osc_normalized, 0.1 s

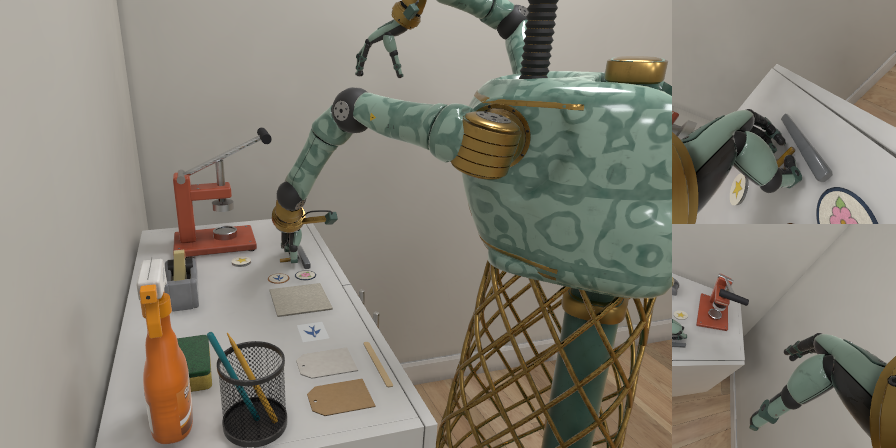R 418 -187 375, 0 0 -100, 100 0 0, 81, tips 13 -10 103, 18 89 104, 3 90 105. L 492 66 3, 0 1 -100, -71 71 0, 9, tips 14 -24 91, 15 -55 91, 6 -37 62. Camera -107 905 482, 47 -81 -36, -86 -50 0

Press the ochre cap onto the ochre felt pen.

[0.000, 0.000, 0.000, 0.000, 0.000, 0.000, -1.00, 0.000, 0.000, 0.000, 0.000, 0.000, 0.000, 0.000, 0.000, 0.000, -0.001, -0.001, -0.009, 0.000, 0.000, 0.000, 0.76, 0.000, 0.000, 0.000, 0.000, 0.000, 0.000, 0.000, 0.000, 0.000]
